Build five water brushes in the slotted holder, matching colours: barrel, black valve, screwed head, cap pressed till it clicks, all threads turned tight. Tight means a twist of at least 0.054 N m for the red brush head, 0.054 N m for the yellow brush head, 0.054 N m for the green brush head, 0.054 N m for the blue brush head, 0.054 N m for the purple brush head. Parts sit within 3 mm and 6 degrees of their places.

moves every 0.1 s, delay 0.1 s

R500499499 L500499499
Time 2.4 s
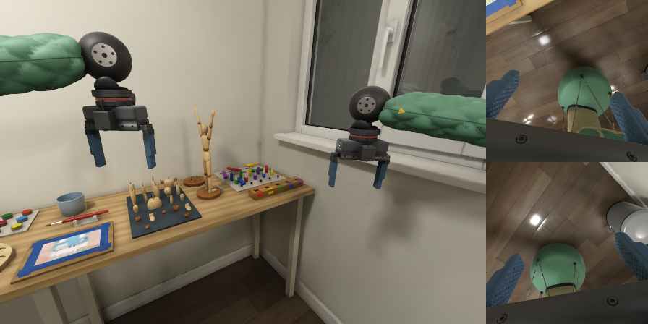C518 R575562378500600500600500491110e668527294 L432540357500600500600500491110e329508288 E505518

E510496
E536487
E569476
E596466
E603463
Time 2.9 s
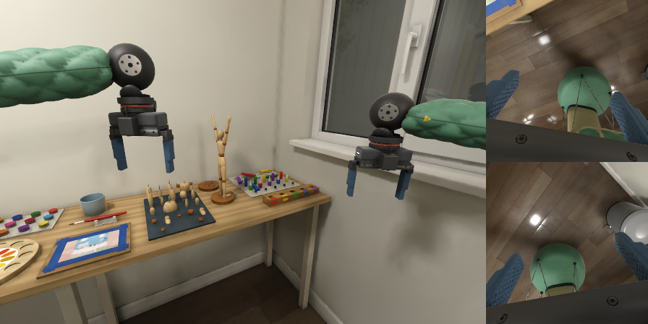C515 R598564363500600500597500475110e676529266 L454542366500600500597500476110e341510315 E514514

E589468
E558480
hold
hold
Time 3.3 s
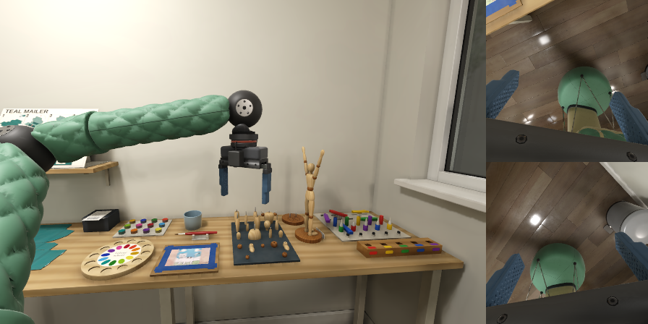C508 R640567321500600500583500444110e680532203 L505545373500600500583500444110e381513363 E534507

hold
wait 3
L500498498
R500496498 L500496498
R500492498e500495504 L500492499e504493502
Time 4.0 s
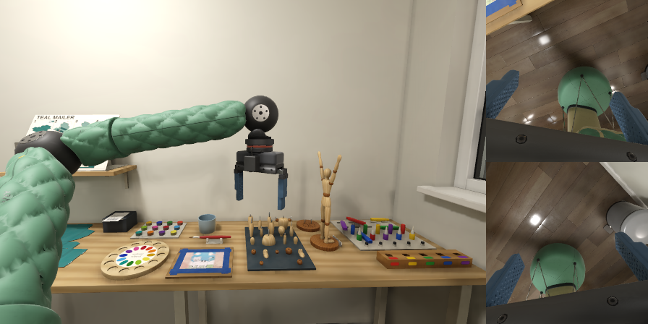C508 R642567318500600500582500442110e679532199 L508545372500600500582500442110e384513366 E535507

R500487499e500490504 L500488499e504488503
R499483499e500485505 L500483498e504483503
R499481499e500483505 L499480498e504481503
R500477499e500480505 L499476499e505478502
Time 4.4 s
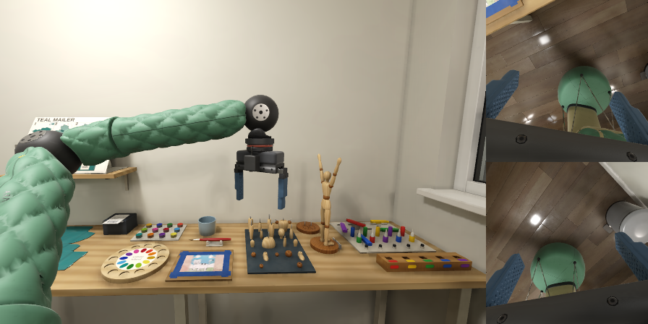C508 R642567318500600500581500442110e679531199 L508545372500600500582500442110e384511366 E535507

R500473499e500479505 L500473499e505477502
R500473499e500479505 L500473499e505477502
R500476499e500480505 L500476499e505478503
R500477499e500480505 L500477499e505478503
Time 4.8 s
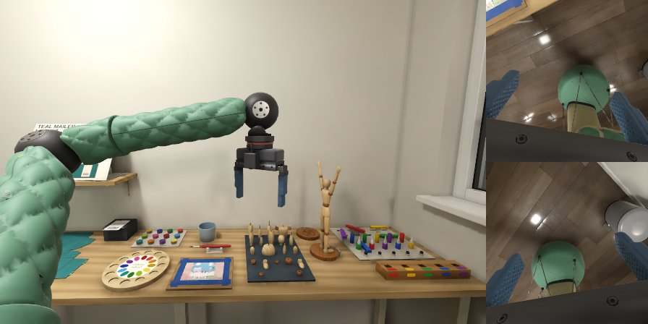C508 R642565318500600500582500442110e679530199 L508543372500600500582500442110e384511366 E535507

R499478499e500481505 L500478499e505479503
R499477498e500481505 L499478498e504479502
R500478498e500482505 L499479498e504479503
R500477499e500480505 L500477498e505477503
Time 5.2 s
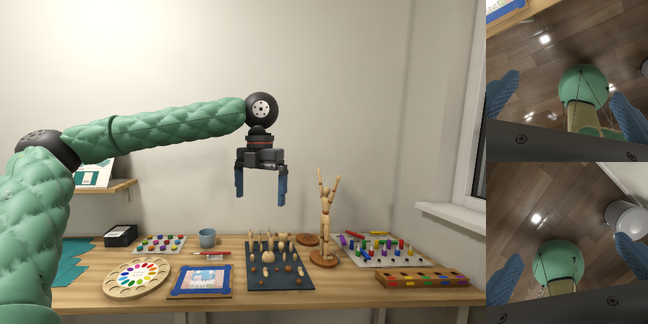C508 R642565318500600500582500442110e679530199 L508543372500600500582500442110e384511365 E535507

R500478499e500480505 L500477499e505478503
R500478499e500480505 L500478499e505478503
R500477499e500480505 L499477499e505478503
R499477499e500480505 L500477498e505477503
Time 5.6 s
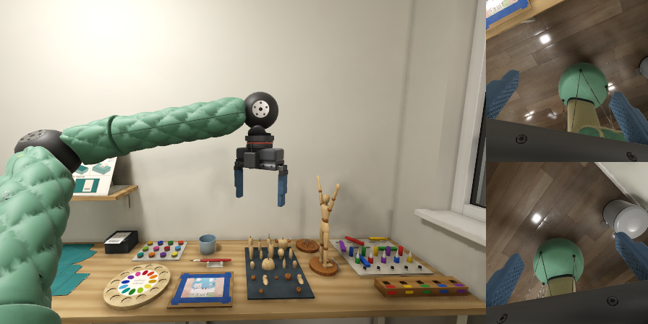C508 R642565318500600500582500442110e679530199 L508543372500600500582500442110e384511366 E535507

R499478498e500480505 L500477498e505477503
R500477498e500479505 L500477498e505477503
R500477498e500480505 L499477499e505478503
R500476499e500479505 L499476499e505477503
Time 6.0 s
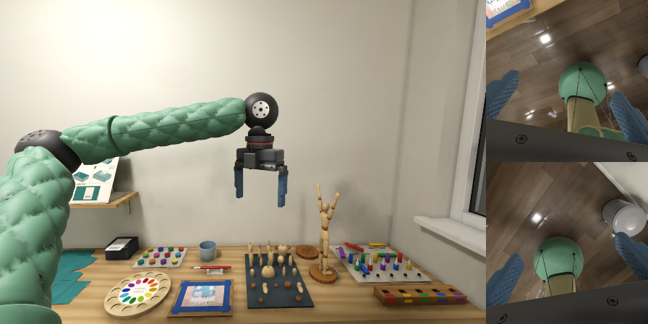C508 R642565318500600500581500442110e679530199 L508543372500600500582500442110e384511366 E535507

R499476499e500479505 L500475499e505476503
R499477499e500479505 L500477498e505477503
R500477499e500480505 L500477498e505477503
R500477499e500480505 L500477499e505477503
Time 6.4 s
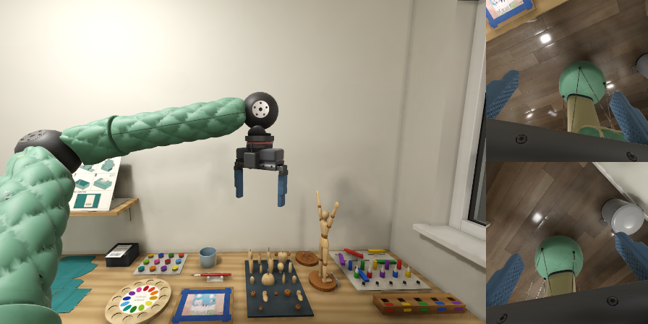C508 R642566318500600500581500442110e679530199 L508543372500600500582500442110e384511365 E535507

R500476498e500479505 L500476499e505477503
R499477498e500480505 L499477498e505478503
R500477499e500480505 L499477498e505478503
R499478499e500480506 L500478499e505478503
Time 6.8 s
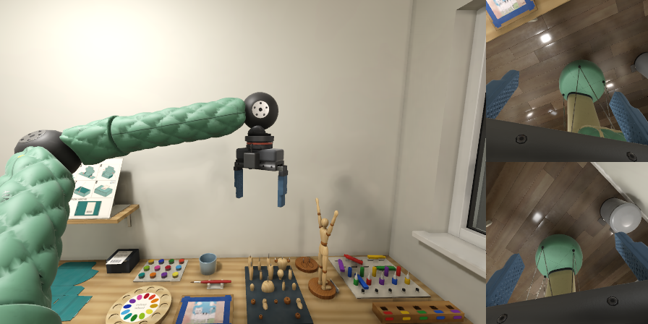C508 R642565318500600500581500442110e679531199 L508543372500600500582500442110e384511365 E535507

R500477499e500480506 L500477499e506477503
R500478498e500480505 L500477499e505477503
R500477498e500480505 L500477498e505477503
R499479498e500481505 L499479498e505478503
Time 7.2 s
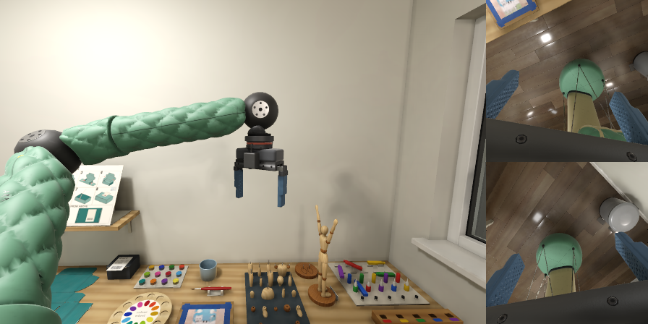C508 R642566318500600500582500442110e679530199 L508543372500600500582500442110e384511365 E535507

R499482499e501482506 L499482498e505479503
R500486499e501485505 L500485499e505482504
R500490499e500491505 L500490499e505488504
hold
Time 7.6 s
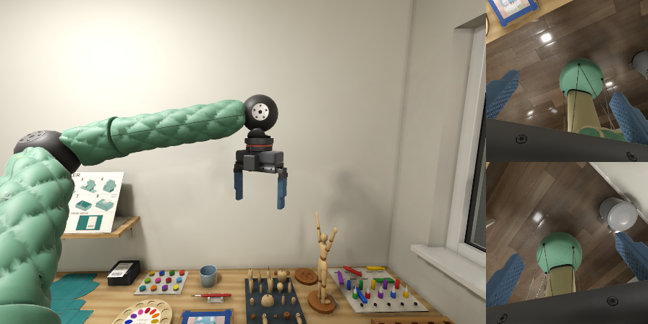C508 R642567318500600500581500442110e679532199 L508545372500600500582500442110e384513366 E535507

hold
L500497498
hold
hold
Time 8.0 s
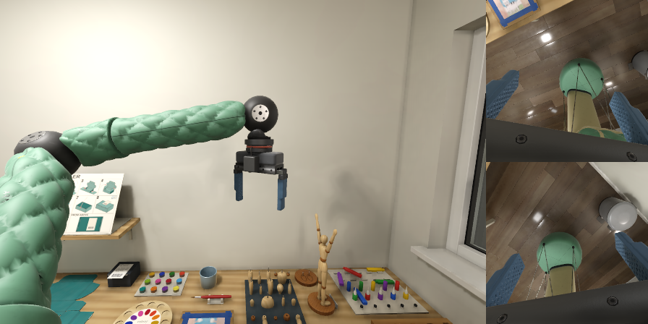C508 R642567318500600500581500442110e679532198 L508545372500600500582500442110e384513365 E535507

hold
Re502509508
Re504518512
Re506525512
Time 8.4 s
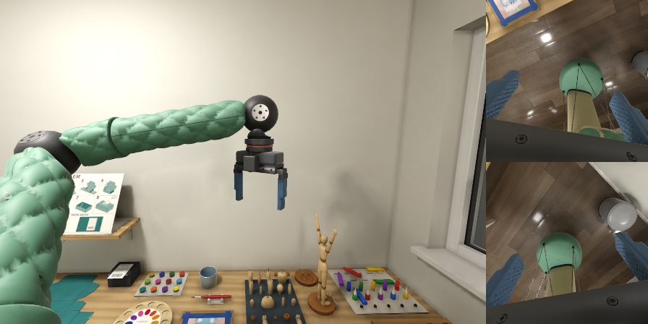C508 R642567318500600500582500442110e680535200 L508545372500600500582500442110e384513365 E535507

Re505525513
Re505526512
Re504525513
Re503523514
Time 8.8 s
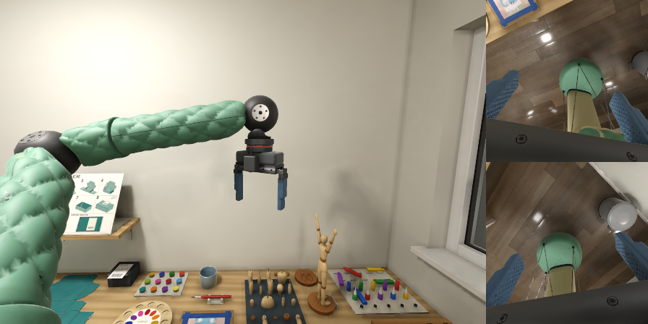C508 R642567318500600500581500442110e682545202 L508545372500600500582500442110e383513365 E535507

Re503526514
Re502526516
Re502526514
Re501524515
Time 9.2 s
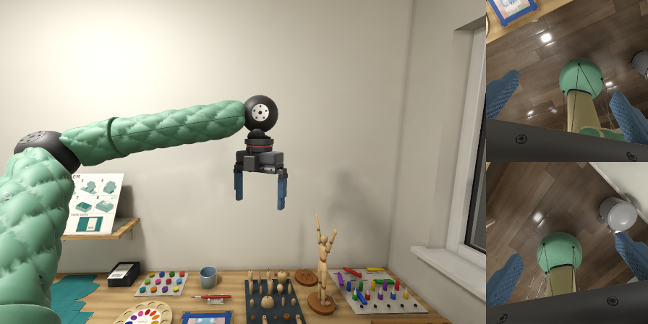C508 R642567318500600500581500442110e683554206 L508545372500600500582500442110e384513365 E535507

hold
hold
hold
hold
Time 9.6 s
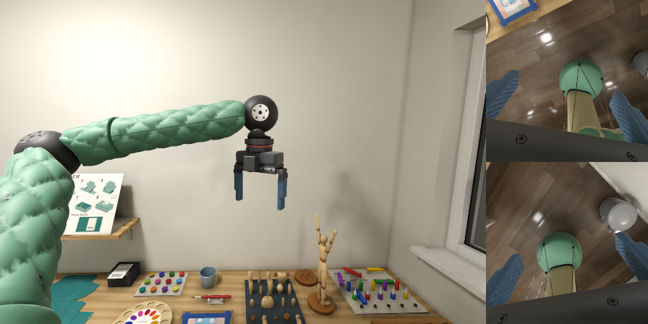C508 R641567318500600500581500442110e683558208 L508545372500600500582500442110e383513365 E535507

B501500500
B503501501
R500499499 B505503501
B508505502
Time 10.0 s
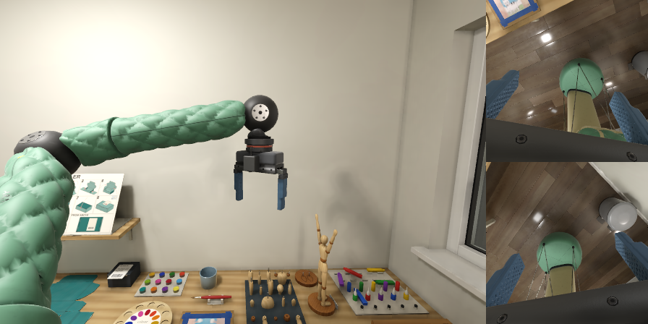C508 R642567318500600500581500442110e683558208 L508545372500600500582500442110e384513366 E535507

B512507502
B515508503
B517509504
B519511505
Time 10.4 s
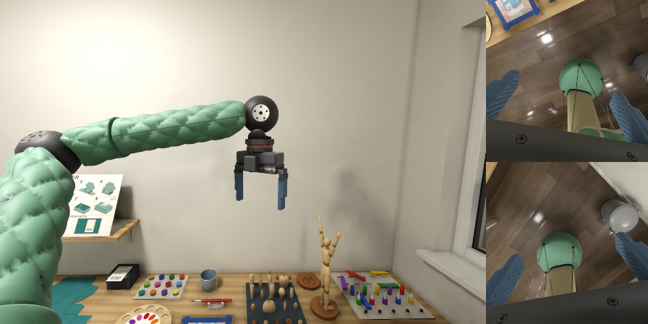C508 R642567318500600500581500442110e683558208 L508545372500600500582500442110e384513366 E535507

B522512505
B525514505
B527515505
B529516506
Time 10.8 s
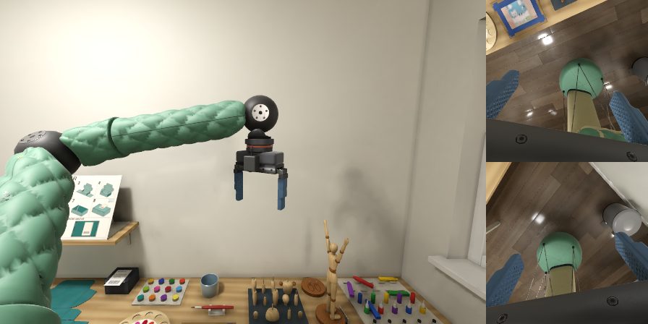C508 R642567318500600500581500442110e683558208 L508545372500600500582500442110e384513366 E535507

B531517507
B533518507
B534519507
B535519508
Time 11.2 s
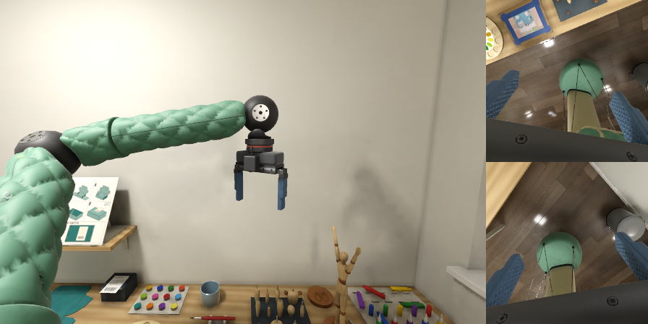C508 R642567318500600500581500442110e683558208 L508545372500600500582500442110e384513365 E535507

B537520508
B538521508
B539522508
B539522509
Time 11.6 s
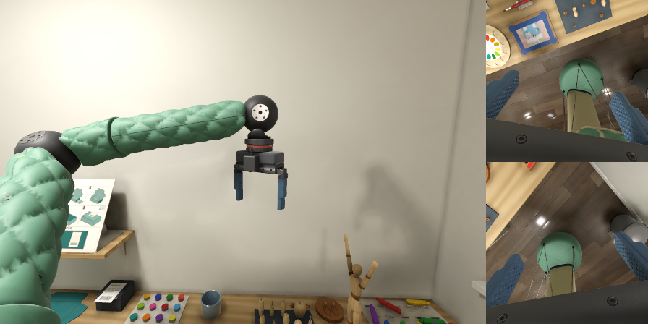C508 R642567318500600500581500442110e683558208 L508545372500600500582500442110e384513366 E535507

B538521508
B539521509
B538521508
B538521508
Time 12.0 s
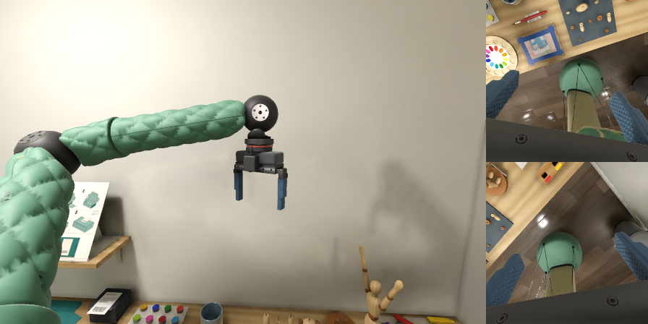C508 R641567318500600500581500442110e683558207 L508545372500600500582500442110e383513365 E535507

B537521508
B537521508
B536520508
B534518507
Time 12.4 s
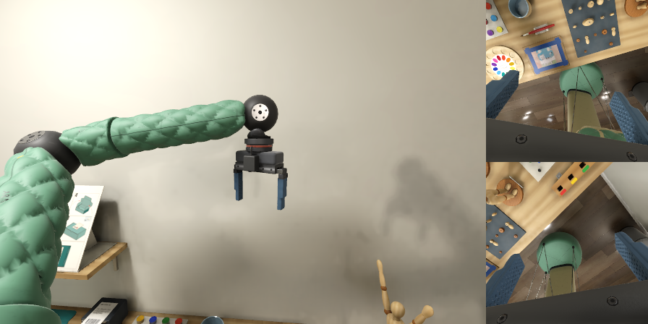C508 R642567318500600500581500442110e683558207 L508545372500600500582500442110e384513365 E535507

B532518507
B530517506
B529516506
B527514506
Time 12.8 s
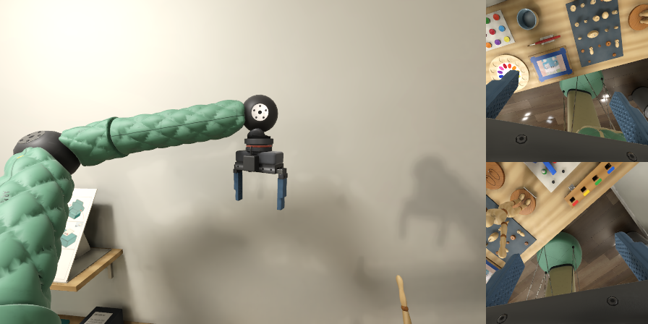C508 R641567317500600500581500442110e683558207 L508545372500600500582500442110e383513365 E535507

B524513505
B522512505
B520511504
B517509504
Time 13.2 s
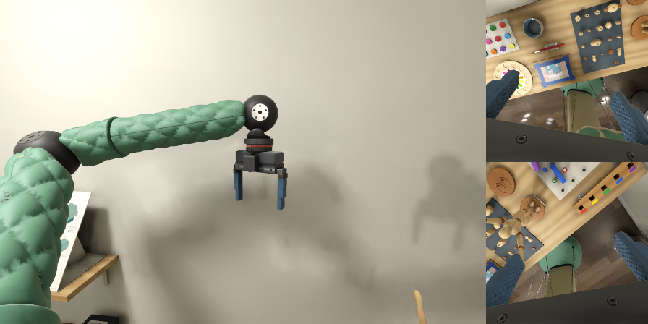C508 R641567318500600500581500442110e683558207 L508545372500600500582500442110e383513365 E535507

B515508503
B511506503
B509505502
B506503501
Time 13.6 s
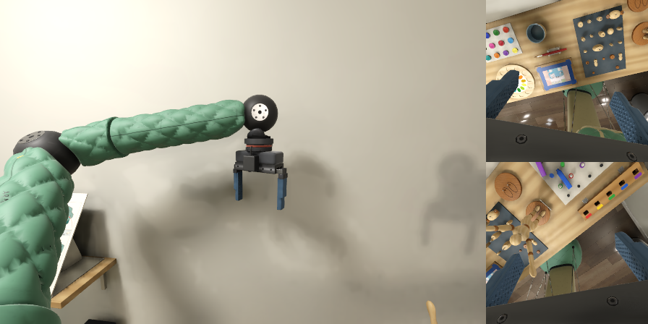C508 R641567317500600500582500442110e683557207 L508545372500600500582500442110e383513365 E535507

hold
hold
hold
hold
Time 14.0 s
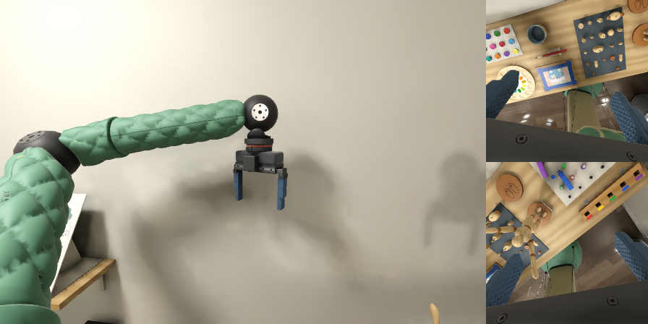C508 R641567317500600500581500442110e683558207 L508545372500600500581500442110e383513365 E535507

hold
hold
E496502
E478511
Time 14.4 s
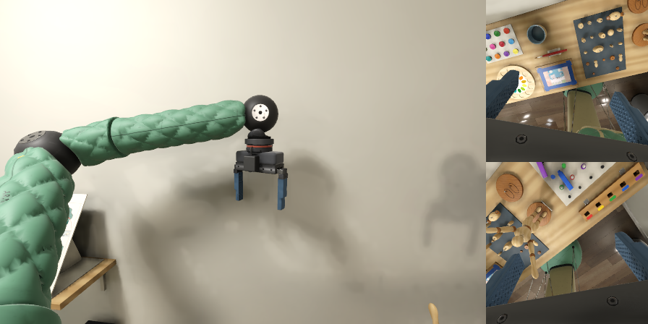C508 R641567318500600500582500442110e683558208 L508545372500600500582500442110e383513365 E535507

E450525
E415543
E384559
E360570
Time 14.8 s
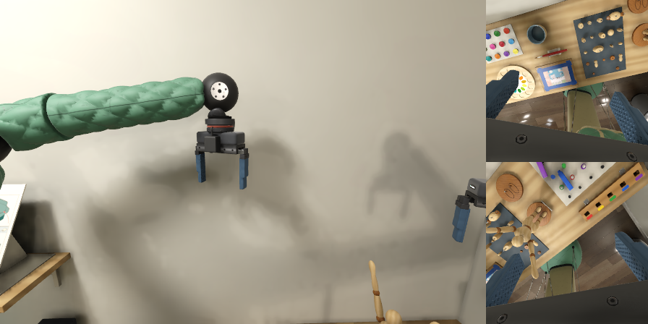C516 R611564353500600500594500467110e681554259 L467541368500600500594500467110e350509328 E520515

E346578
E344579
E353575
E372564
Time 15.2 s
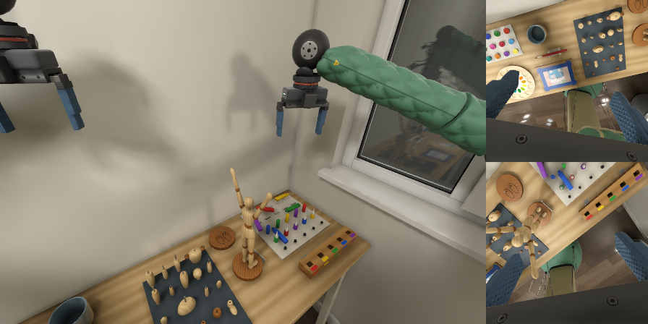C534 R513556395500600500596500529110e626546361 L388533323500600500596500529110e318501220 E483533

E403549
E439531
hold
hold
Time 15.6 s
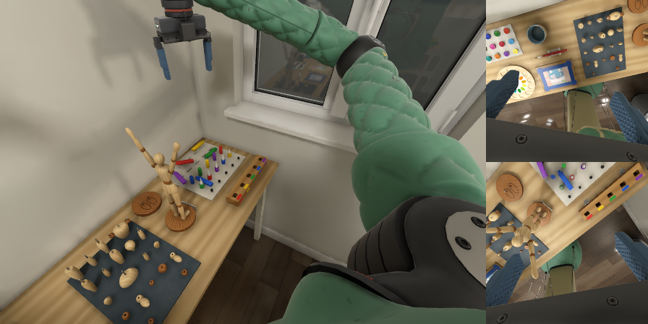C544 R456552392500600500581500559110e574542396 L362529283500600500581500559110e329497163 E464543

hold
hold
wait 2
R500504500500504500460e498496500
R497511501500509500460e500489499
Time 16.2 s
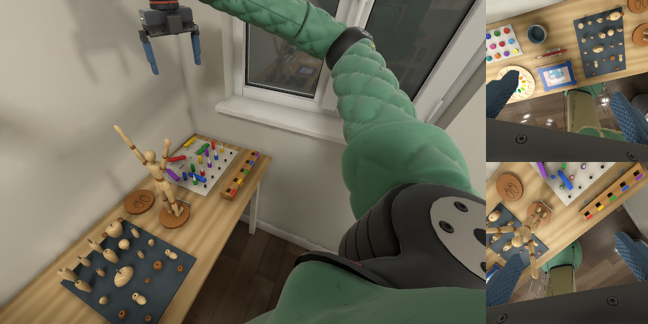C544 R454552391500600500580500560110e572541397 L362529281500600500580500560110e330497160 E463543

R493523503500518500460e501484498
R489535505500526500460e496494500
R485546507500534500460e490509503
R482553509500539501473e486516504
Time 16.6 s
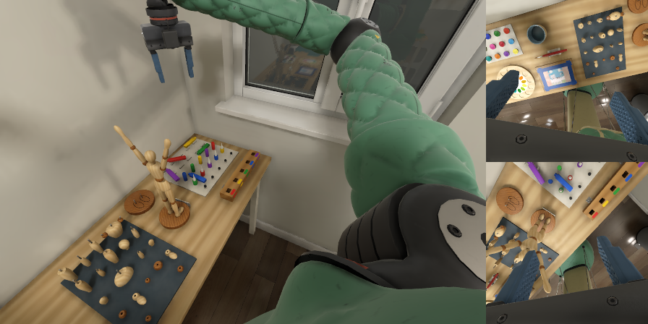C544 R450563393501600500594499534052e572539397 L362529281500600500580500560110e330497161 E463543

R482556510501541501500
R483556510501541500500
R482556508500542500500
R482555508500541501500
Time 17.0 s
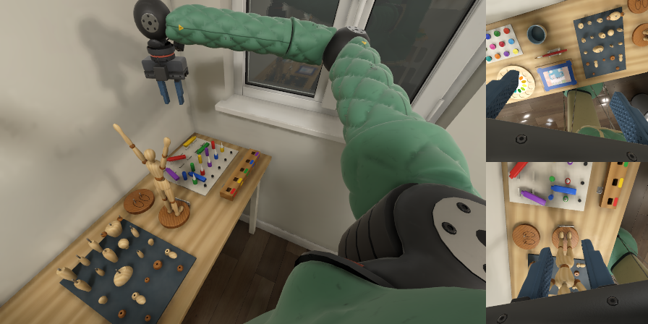C544 R442586397501600500597499477036e567545398 L362528281500600500580500560110e330497160 E463543

R482557508501542501500
R482556509501542500500e478523504
R482555509500541500500
R482555510501541501500
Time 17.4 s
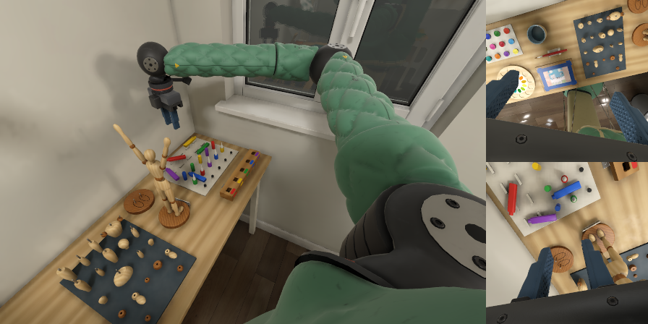C544 R434610401501600500568499427036e560555400 L362529281500600500580500560110e330497160 E463544

R482558509501542501500
R482555509501541501500
R482556509500541500500
R482553509500540500500
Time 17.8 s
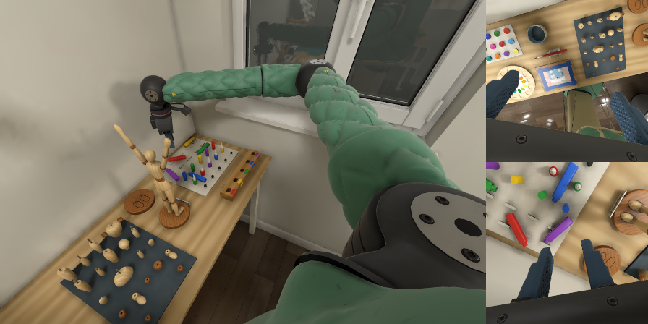C544 R427634405500600500516500401036e551567400 L362529281500600500580500560110e331497160 E463543

R484549508501537501500
R487542507501532501500
R491529504501523501500
R495517502500514500500
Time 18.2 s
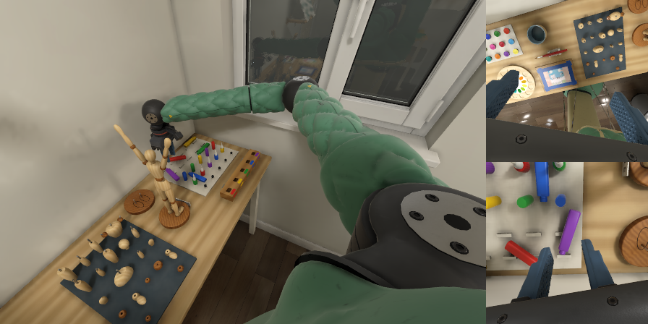C544 R420653408500600500467500406036e545577398 L362529281500600500580500560110e331497160 E463543

R498507501500506500500
hold
hold
hold
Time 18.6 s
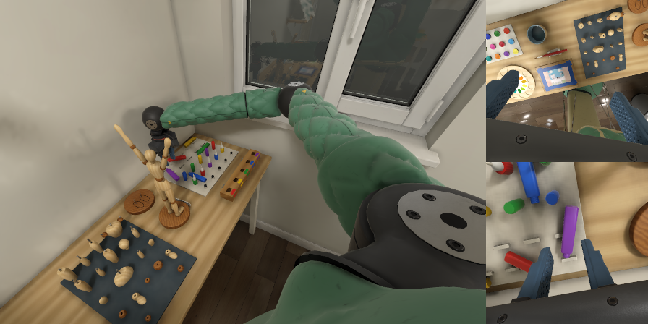C544 R419657409500600500459500409036e543578398 L362529281500600500580500560110e331497160 E463543

hold
R502498500
R503497500
hold
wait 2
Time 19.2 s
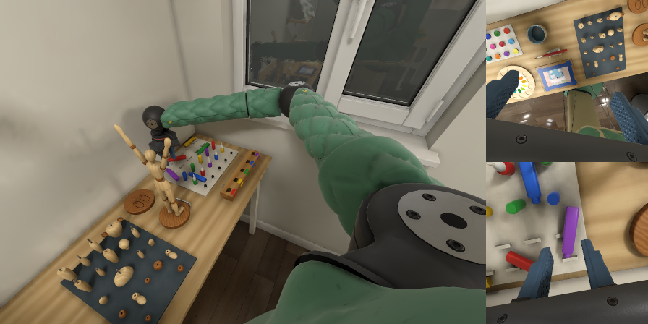C544 R419656409500600500459500409036e544578398 L362529281500600500580500560110e331497160 E463543

R499505500500505500500
R497512502500510500500
R494523503500516500500
R492529505501520501500
R493527504501519501500
